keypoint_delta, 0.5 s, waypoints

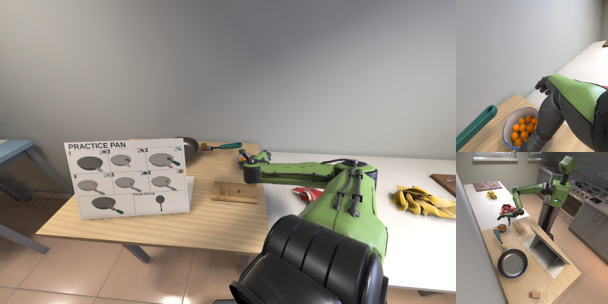R 119 506 567, -30 62 73, 90 -8 43, 96, tips 15 -25 116, 21 118 116, 4 120 117, -12 120 114. Base. Head -46 40. Camera 587, 0 64 77, 100 0 0

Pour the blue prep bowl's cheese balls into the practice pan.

R496519520492501484488511493t500500500i500501501m500500499r500500500 B500500500 E499500
